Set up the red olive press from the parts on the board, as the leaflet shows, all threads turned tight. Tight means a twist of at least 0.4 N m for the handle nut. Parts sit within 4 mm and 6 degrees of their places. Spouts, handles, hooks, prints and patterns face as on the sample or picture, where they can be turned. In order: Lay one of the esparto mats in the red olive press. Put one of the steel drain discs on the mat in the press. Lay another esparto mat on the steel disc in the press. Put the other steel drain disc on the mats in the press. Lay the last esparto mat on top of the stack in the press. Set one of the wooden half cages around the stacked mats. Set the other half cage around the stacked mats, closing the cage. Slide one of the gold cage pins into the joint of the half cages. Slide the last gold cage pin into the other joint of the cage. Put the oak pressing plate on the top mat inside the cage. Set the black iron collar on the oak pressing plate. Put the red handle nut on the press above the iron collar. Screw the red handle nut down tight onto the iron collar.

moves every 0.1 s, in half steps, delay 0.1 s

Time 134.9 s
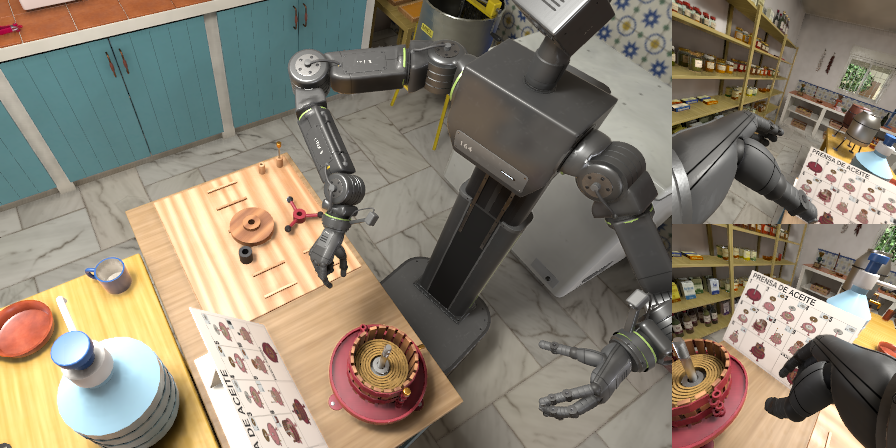C555 R515734374530590468427500432017t512519605i513560606m506536562r492534556l482533550e498675472 L593678302415549521530512595080t513510603i518411604m503411605r489410602l476412586e685709347

R435520640501516498500
R441522642500516500500
R446522644500518500500
R449522643502518501500
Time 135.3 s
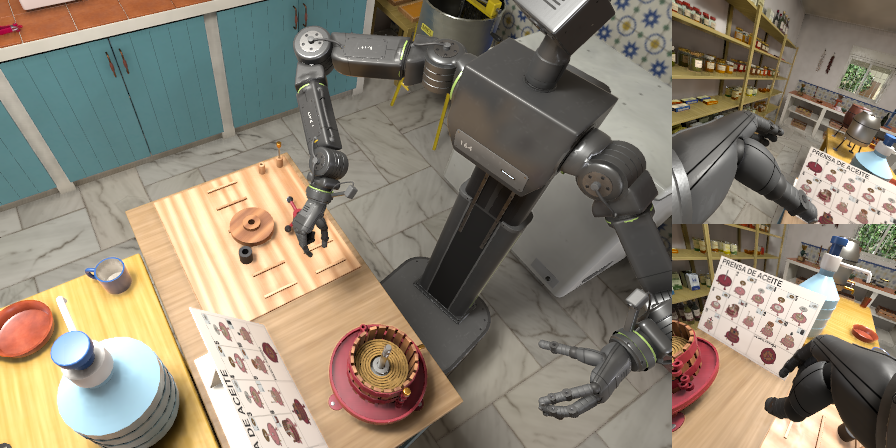C555 R504737396527590465421500439017t512519605i513560606m506536562r492534556l482533550e501674494 L593678302415549521530512595080t513510603i518411604m503411605r489410602l476412586e685709347

R454520646502518501500
R459520645500516500500
R462520649500516500500
R464520648500516500500
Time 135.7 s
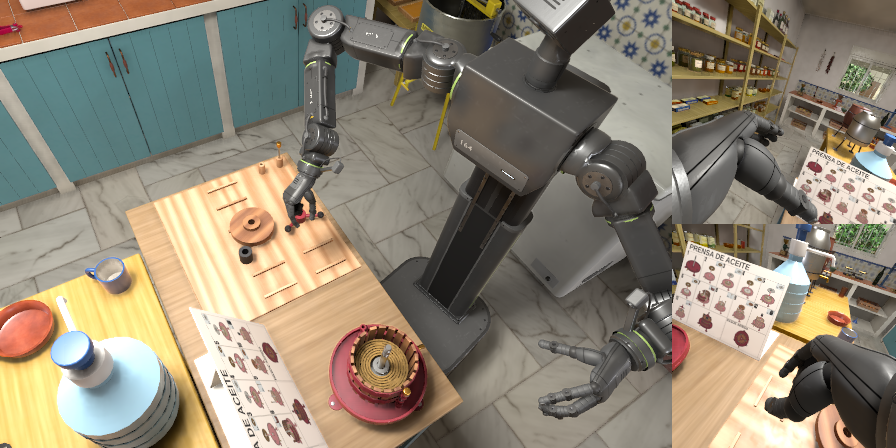C555 R496740419524590463415500447017t512519605i513560606m506536562r492534556l482533550e510672515 L593678302415549521530512595080t513510603i518411604m503411605r489410602l476412586e685709347

R466520648500518500500
R466520648500518500500e582474580
R466520648502518501500e577474571
R466520648500516500500e574474561
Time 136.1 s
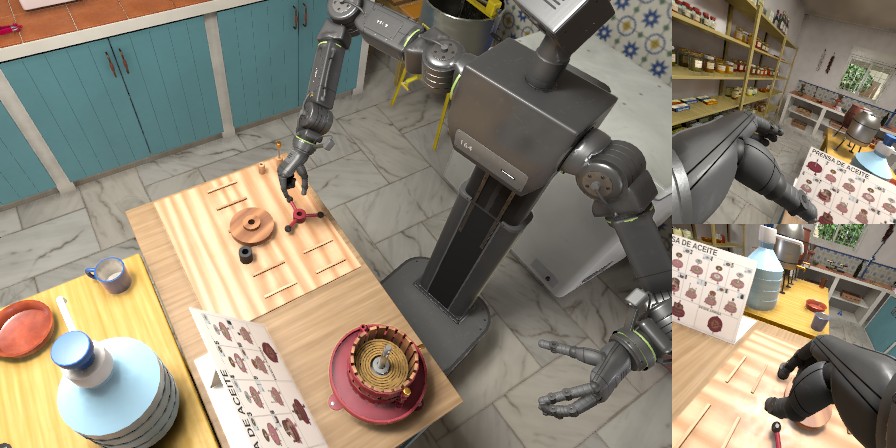C555 R490744442520590460411500455017t512519605i513560606m506536562r492534556l482533550e522668530 L593678302415549521530512595080t513510603i518411604m503411605r489410602l476412586e685709347

R466522648500516500500
R466520648500518500500
R465520650500518500500
R465520650502518501500
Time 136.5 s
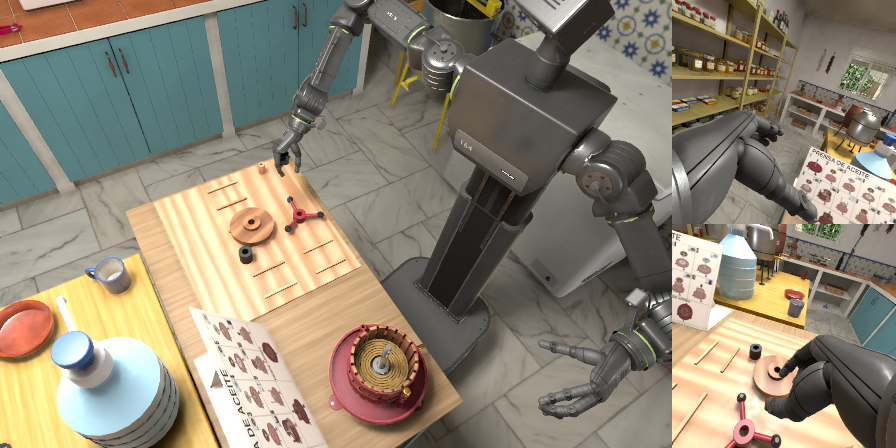C555 R484747465516589458407500463017t512519605i513560606m506536562r492534556l482533550e533663539 L592678302415549521530512595080t513510603i518411604m503411605r489410602l476412586e685709347

R464520648502516501500
R464518648502516501500
R464518648500516500500
R466518648500518500500
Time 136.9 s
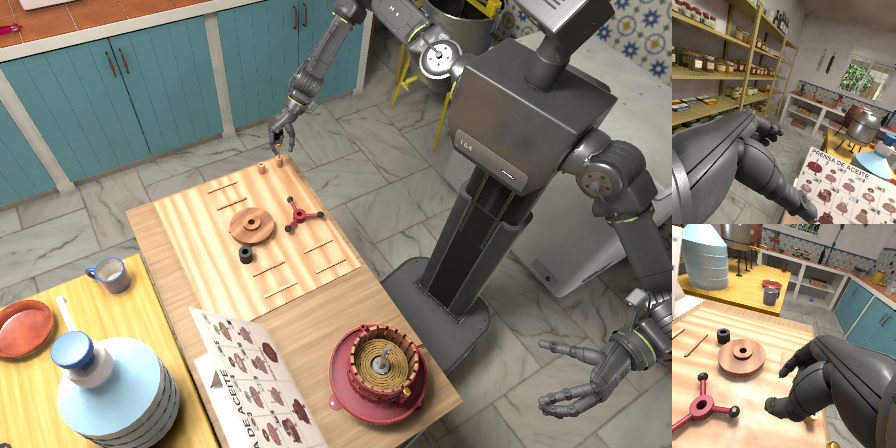C555 R478751489513590457404500472017t512519605i513560606m506536562r492534556l482533550e535656540 L592678302415549520530512595080t513510603i518411604m503411605r489410602l476412586e685709347

R468518638500516500500
R471516627502516501500
R478512599502512501500
R485508572
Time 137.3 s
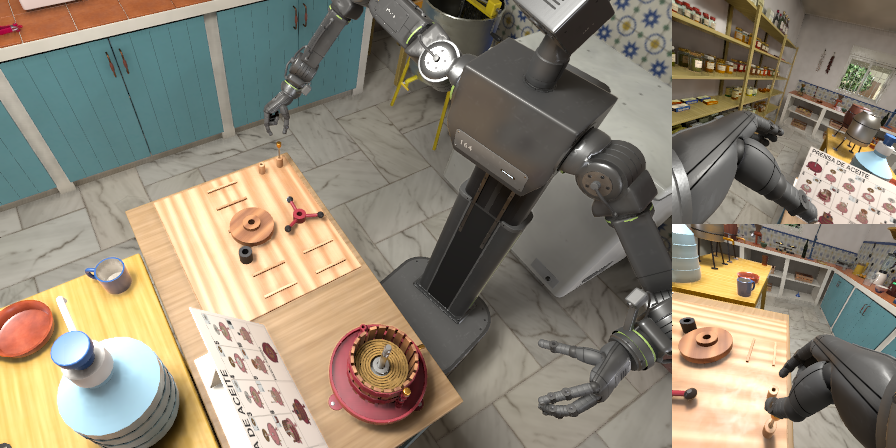C555 R473754511509589456402501481017t512519605i513560606m506536562r492534556l482533550e533655538 L592677302415549521530512595080t513510603i518411604m503411605r489410602l476412586e685709347

R493504543502506501500
hold
hold
hold
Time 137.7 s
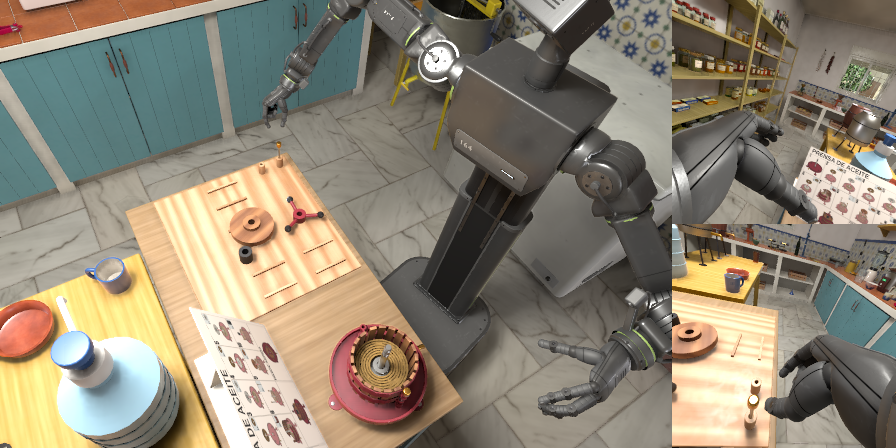C555 R471755518508590456401500484017t512519605i513560606m506536562r492534556l482533550e532656538 L592677302415549520530512595080t513510603i518411604m503411605r489410602l476412586e685709347

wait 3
R503500499
hold
R503500497
hold
hold
